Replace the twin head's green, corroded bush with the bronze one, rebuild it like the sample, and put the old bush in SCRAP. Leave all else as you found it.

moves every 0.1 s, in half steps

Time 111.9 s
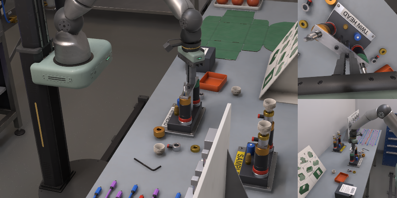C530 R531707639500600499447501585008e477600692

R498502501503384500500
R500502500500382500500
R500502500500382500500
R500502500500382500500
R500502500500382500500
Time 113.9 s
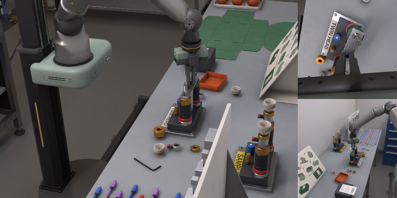C530 R531707639500600500596500528008e457601660

R500502500500450500510
R500502500500478500500
hold
hold
R501500502500500500500
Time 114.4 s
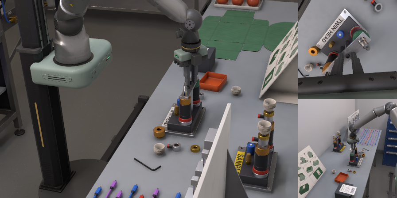C530 R531708639500600500587500549018e456602657

hold
hold
hold
R500494500500514500500
R500490500500534500500
R500490500500562500500
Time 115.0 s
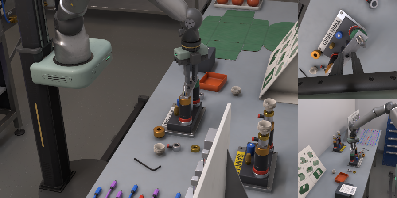C530 R531706639500600500595500533018e456601659

R499490498500586500500
R499490498500600500500
R500490497500606500500
R499492496500608500500
R498496494500608500500
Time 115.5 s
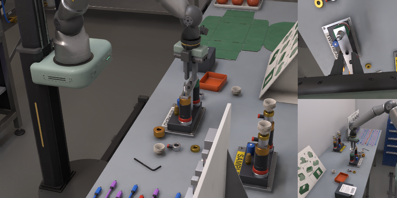C530 R531704638500600500580500440018e459598666

R497496492500608500500
R498496491500608500500
R498498491500606500500
R497498492500606500500
R497498492500608500500
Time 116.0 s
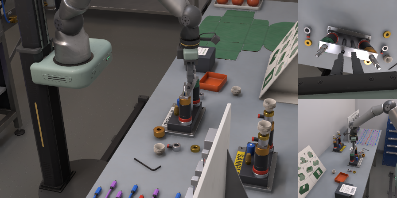C530 R530703636500600500491500400018e463597673

R497500492500608500500
R498500491500608500500
R498500491500608500500
R497502492500606500500
R497502492500606500500
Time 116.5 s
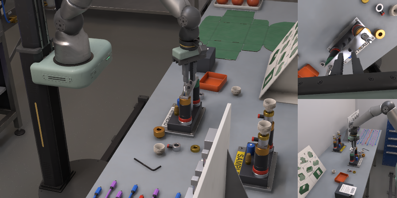C530 R529703633500600500410500456018e467597679

R497502492500608500500
R499504493500608500500
R499506493500608500500
R498506494500608500500
R498506494500606500500
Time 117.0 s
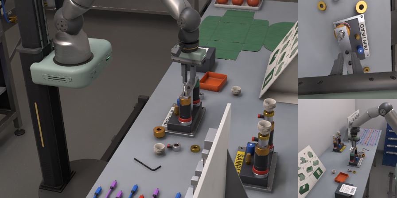C530 R529704631500600500416500555018e472599685

R499506496500606500500
R499508498500608500500
R500510500500608500500
R500510500500604500500e519512518
R500510500500594500500
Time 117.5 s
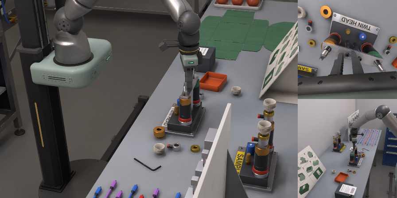C530 R529707631500600500501500600018e478602690

R500510500500568500500
R500510500500542500500
R500506500500522500500
R500502500500508500482
R500500500500502500500
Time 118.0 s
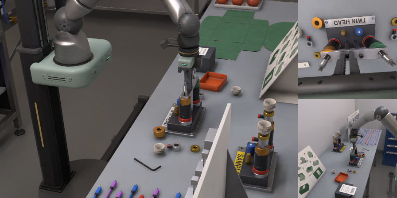C530 R529708631500600500530500595008e481604692

hold
hold
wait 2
R500502500500450500500
R500502500500400500500
R500502500500384500500
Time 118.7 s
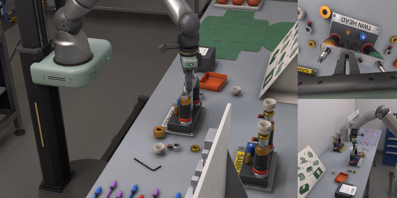C530 R529708631500600500483500599007e479603690

R500502500500384500500
R500502500500384500500
R500502500500384500500
R500502500500382500500
R500502500500382500500
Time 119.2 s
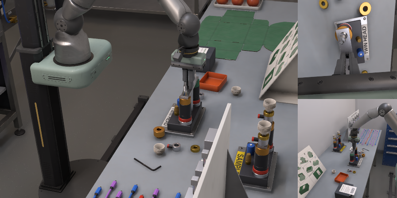C530 R529708631500600500404500528007e473600682

R498502501501384502500
R498502501501384502500
R498502501500382500500
R498502501500382500500
R498502501501384502500
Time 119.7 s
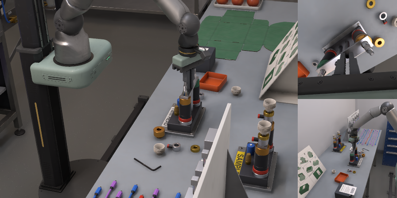C530 R529708631501600499432500426007e467599675

R498502501501384502500
R498502501501384502500
R498502501500384500500
R498502501500384500500
R498502501501384502500
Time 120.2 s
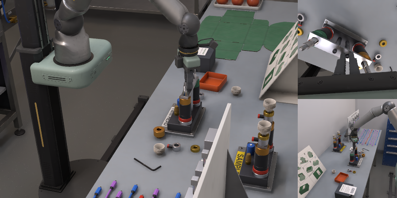C530 R529708631500600500536500407007e462600667

R498502501501384502500
R498502501500382500500
R498502501500382500500e477510465
R500502500500384500500
R500502500500384500500
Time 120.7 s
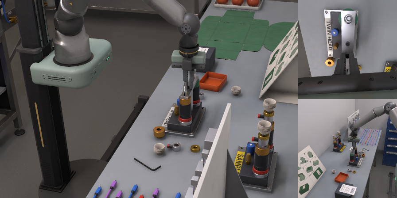C530 R529708631500600500600500491007e457602658

R500502500500390500500
R500502500500418500500
R500502500500450500510
R500502500500476500500
hold
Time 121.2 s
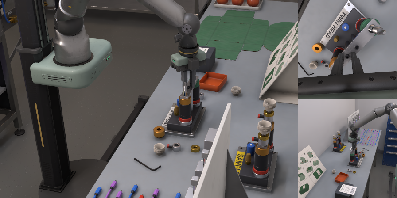C530 R529708631500600500589500545017e454604653

hold
hold
hold
R500500500500550500500
R500500500500600500500
R500498500500616500500
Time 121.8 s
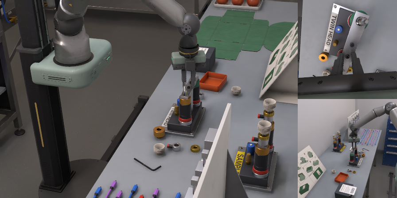C530 R529708631500600500600500498017e455603656

R500500500500616500500
R500500500500616500500
R500500500500616500500
R500500500500616500500
R500500500500616500500
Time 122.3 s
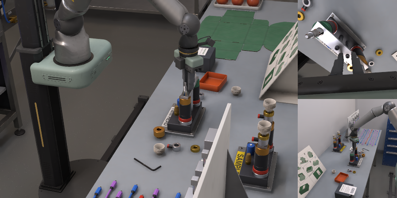C530 R529708631500600500543500410017e461600665

R500500500500616500500
R500500500500616500500
R500500500500616500500
R500500500500616500500
R500500500500616500500
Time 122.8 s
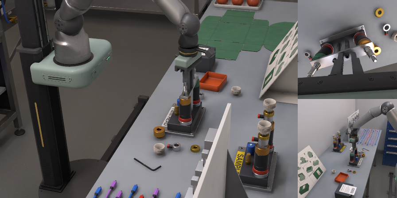C530 R529708631500600500438500422017e466599673

R500500500500618500500
R500500500500616500500
R500500500500616500500
R500500500500616500500e515504522
R500500500500616500500
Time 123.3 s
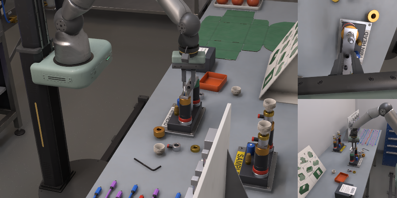C530 R529708631500600500402500521017e471600680

R500500500500618500500
R501500502500618500500
R500500500500616500500
R500500500500616500500
R500500500500616500500
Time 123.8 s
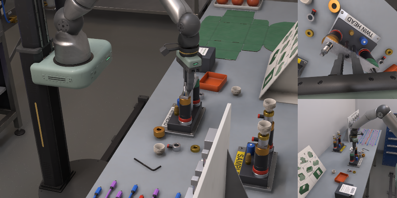C530 R529708631500600500476500597017e477602688

R500500500500612500500
R500500500500582500500
R500502500500550500482
R500500500498524501500
R500500500
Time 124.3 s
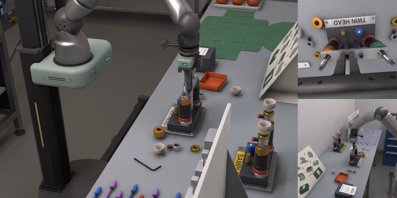C530 R529708631500600500531500595008e481604693

hold
R500500500500490500500
R500500500500450500500
R500500500500406500500
R500500500500386500500
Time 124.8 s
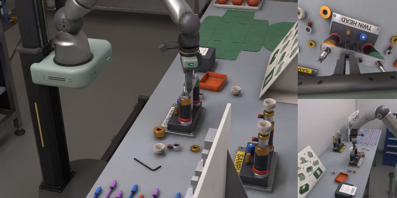C530 R529708631500600500483500598008e479603690

R500500500502384499500
R500500500502384499500
R500500500500384500500
R500500500500384500500
R500500500500384500500
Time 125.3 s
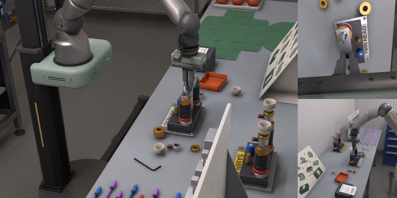C530 R529708631500600500404500529008e473600682

R498500501500382500500
R498500501500384500500
R498500501501384502500
R498500501501382502500
R498500501500382500500
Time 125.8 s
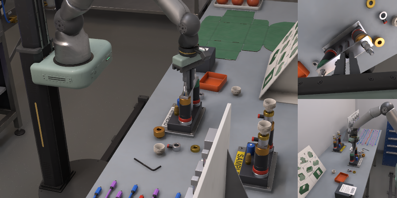C530 R529708631500600500432500426008e467599675

R498500501500384500500
R498500501501384502500
R498500501501384502500
R498500501500384500500
R498500501500382500500
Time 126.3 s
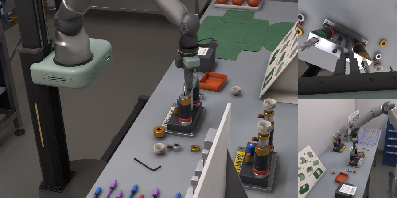C530 R529708631500600500536500407008e462600667

R498500501500382500500e479506463
R498500501500384500500
R498500501500384500500
R498500501500384500500
R500500500501384502500
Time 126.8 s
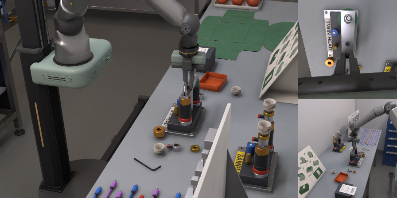C530 R529708631500600500600500491008e457602658

R500500500501388502500
R500500500500418500500
R500500500500450500510
R500500500500476500500
hold
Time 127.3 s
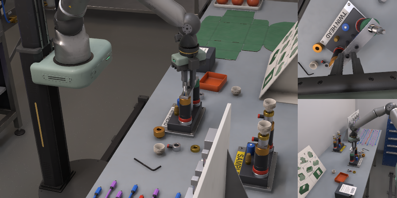C530 R529708631500600500589500545018e454604653

hold
hold
hold
R500500500500550500500
R500500500500598500500
R501500502500614500500
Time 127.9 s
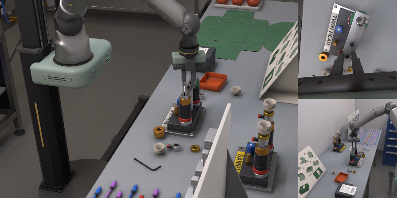C530 R529708631500600500600500499018e456603656

R500500500500618500500
R500500500500618500500
R500498500500616500500
R500500500500616500500
R500500500500616500500
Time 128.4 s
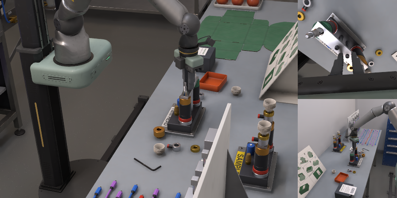C530 R529708631500600500543500410018e461600665

R500500500500616500500
R500500500500616500500
R500500500500618500500
R498500501501616502500
R498500501501616502500
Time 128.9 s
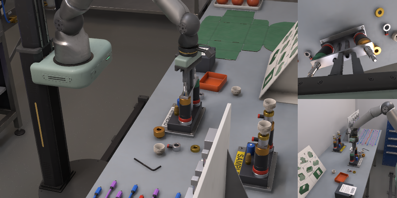C530 R529708631500600500438500422018e466599673

R500500500500618500500
R500500500500618500500e516502523
R500500500500616500500
R500500500500616500500
R501500502500616500500
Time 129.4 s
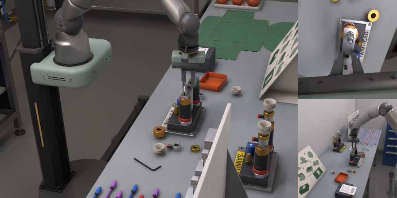C530 R529708631500600500402500521018e471600680

R500502500500616500500
R500502500500616500500
R500500500500616500500
R500498500500618500500
R500500500500616500500
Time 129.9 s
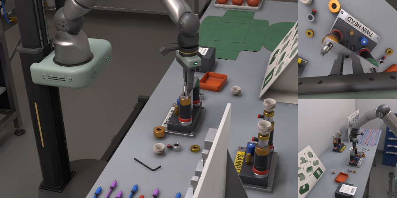C530 R529708631500600500476500597018e477602688

R500500500500610500500
R500500500500582500500
R500500500500550500482
R499500498500524500500
R500500500
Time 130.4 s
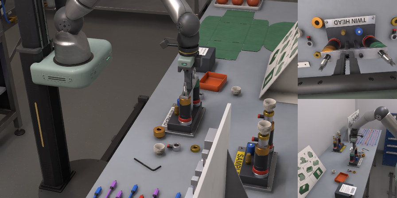C530 R529708631500600500531500595008e481604693

hold
R500500500500492500500
R500500500500450500500
R500500500500406500500
R500500500500386500500
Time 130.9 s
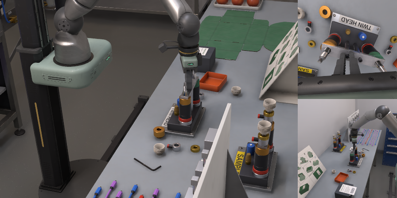C530 R529708631500600500483500599008e479603690

R500500500500384500500
R500500500500384500500
R500500500500384500500
R500500500500384500500
R500500500500384500500
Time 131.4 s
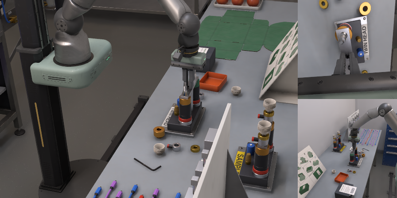C530 R529708631500600500404500529008e473600683

R498500501500382500500
R498500501500382500500
R498500501501384502500
R498500501501384502500
R498500501500384500500
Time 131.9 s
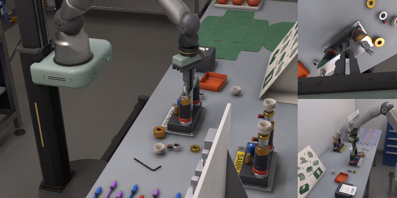C530 R529708631500600500432500427008e468599675

R498500501500384500500e477502467
R498500501501384502500
R498500501501384502500
R498500501500382500500
R498500501500382500500
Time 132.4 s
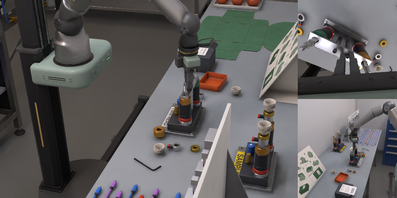C530 R529708631500600500536500407008e462600667

R498500501500384500500
R498500501500384500500
R498500501500384500500
R500500500500384500500
R500500500500384500500
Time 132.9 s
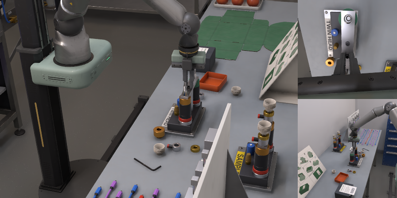C530 R529708631500600500600500491008e457602659

R500500500500388500500
R500500500500416500500
R500500500500450500510
R500500500500478500500
hold
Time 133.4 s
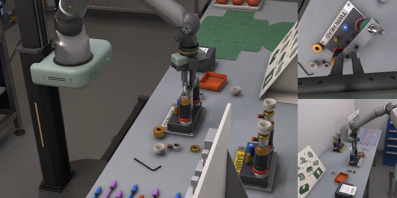C530 R529708631500600500590500545018e454604654

R500500500500500500500
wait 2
R500500500500550500500
R500500500500598500500
R501500502500614500500
R500502500500618500500
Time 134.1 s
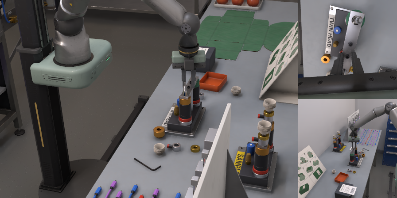C530 R529708631500600500599500488018e457602659

R500500500500618500500
R500500500500616500500
R500500500500616500500
R500500500500616500500e515494522
R500500500500616500500
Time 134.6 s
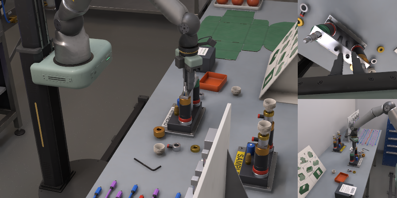C530 R529708631500600500533500406018e462600666

R499500498500618500500
R500500500500618500500
R500500500500616500500
R500500500500616500500
R500500500502616499500
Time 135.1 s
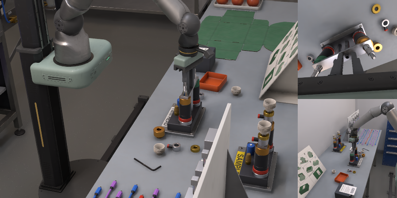C530 R529708631500600500429500429018e467599674

R500500500502616499500
R500500500500616500500
R501500502500616500500
R498500501500618500500
R499500498501618502500
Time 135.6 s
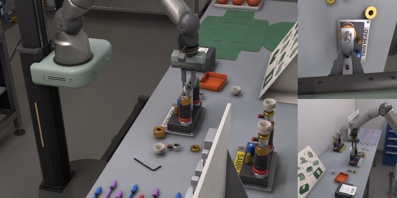C530 R529708631500600500405500532018e472600682

R500500500500616500500
R500500500500616500500
R500500500500610500500
R500500500500582500500
R501500502500550500481
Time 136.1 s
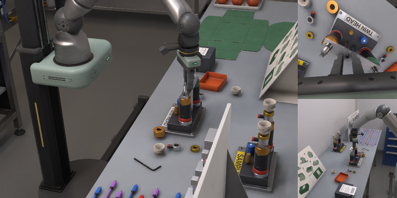C530 R529708631500600500476500597018e478602689

R500500500500524500500
hold
hold
R500502500500490500500
R500502500500450500500
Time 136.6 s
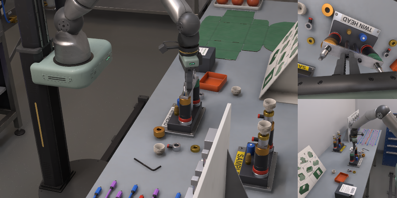C530 R529708631500600500484500599008e478602689

R500502500500406500500
R500502500500386500500
R500502500500384500500
R500502500500384500500
R500502500500382500500
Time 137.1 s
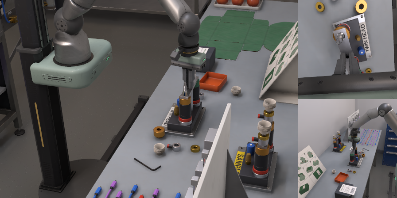C530 R529708631500600500408500539007e473600683

R500502500500382500500
R500502500500384500500
R498502501500384500500
R498502501500382500500
R498502501500382500500
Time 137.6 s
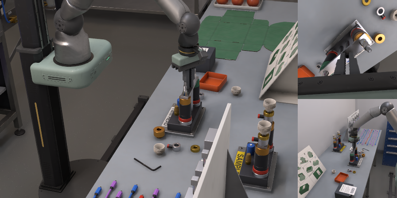C530 R529708631500600500424500435007e467599675

R498502501500384500500
R498502501500384500500
R498502501500384500500
R498502501498384501500e478506466
R498502501498382501500
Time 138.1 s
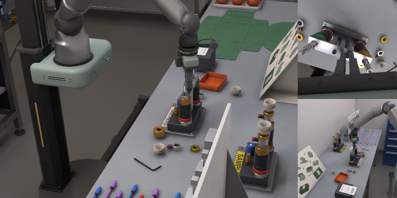C530 R529708631500600500525499403007e462599667

R498502501501382502500
R498502501501384502500
R500502500500384500500
R500502500500384500500
R500502500500384500500
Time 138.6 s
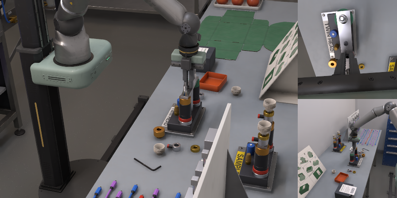C530 R529708631500600500598500480007e456602659

R500502500500388500500
R500502500500416500500
R500502500500450500510
R500502500500476500500
hold
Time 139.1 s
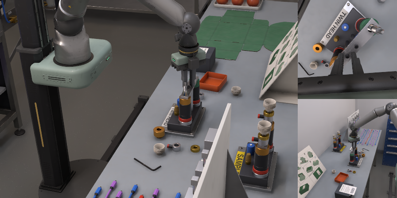C530 R529708631500600500590500545017e453604654

R500500500
hold
hold
R500500500500550500500
R500500500500600500500
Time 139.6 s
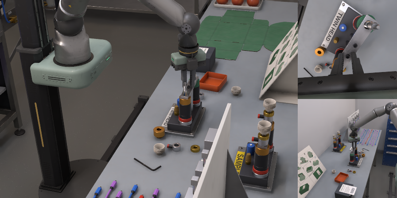C530 R529708631500600500598500520017e454603655

R501500502500616500500
R500500500500616500500
R500500500500616500500
R500500500500616500500
R500500500500616500500
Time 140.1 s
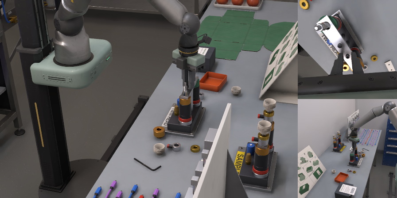C530 R529708631500600500562500421017e460600664

R500498500500618500500
R500500500500616500500
R500500500500616500500
R500500500500616500500
R500500500500616500500
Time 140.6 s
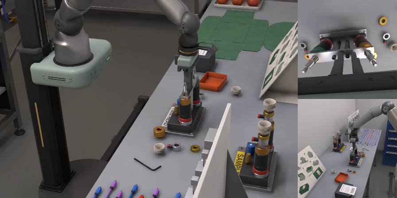C530 R529708631500600500457500410017e465599672

R500500500500618500500
R500500500500618500500
R500500500500616500500
R500500500500616500500
R500500500500616500500
